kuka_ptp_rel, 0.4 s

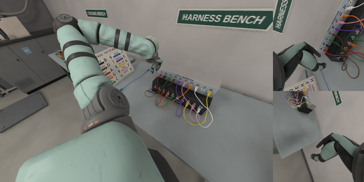R joints 36 76 11 115 127 -114 27, 420 -353 353, 17 -18 -97, 72 70 0, 15, tips 13 20 104, 13 59 105, 5 36 62. L joints 46 121 -49 131 87 -64 74, 378 456 245, -5 21 -98, -97 -25 0, 15, tips 13 -20 104, 13 -59 105, 5 -36 62. Torso joints 297. Base. Head 62 44. Camera 68 72 576, 28 63 -72, 88 -47 -6

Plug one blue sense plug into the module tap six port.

R: PTP_REL {A1 0.06, A2 -0.03, A3 -0.08, A4 -0.06, A5 -0.04, A6 -0.01, A7 -0.02}
R: GRIP(15.4)
L: PTP_REL {A1 -7.51, A2 3.27, A3 -6.98, A4 1.02, A5 -7.42, A6 -5.04, A7 28.83}
L: GRIP(15.2)
